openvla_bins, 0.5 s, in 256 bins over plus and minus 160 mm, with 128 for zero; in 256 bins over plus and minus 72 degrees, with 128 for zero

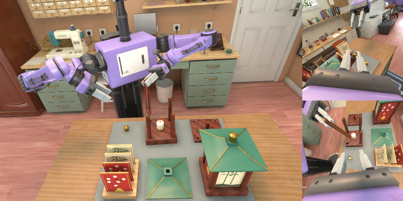R -185 -22 778, 73 46 51, 17 59 -79, 40. L -24 -83 880, -63 67 -40, -57 -4 82, 17. Base. Camera 733, -7 -79 -61

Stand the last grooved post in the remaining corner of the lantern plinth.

127 129 128 128 128 128 108 128 143 122 143 98 116 0 128 128 128
